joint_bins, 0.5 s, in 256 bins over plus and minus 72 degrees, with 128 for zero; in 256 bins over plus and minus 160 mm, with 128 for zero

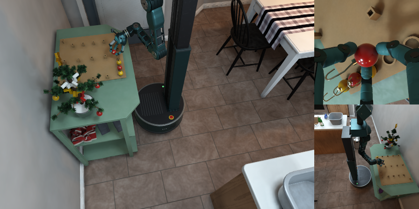R joints 62 -20 125 75 -82 108, 351 -103 914, 58 17 -80, -77 -21 -61, 34, tips 0 -25 153, 21 12 152, -22 13 153. Torso joints 720. Base. Camera 288 1121 2048, -12 -52 -85, -98 20 2

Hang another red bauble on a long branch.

97 150 100 147 144 128 32 128 130 127 126 127 127 131 126 126 128 128 128 128
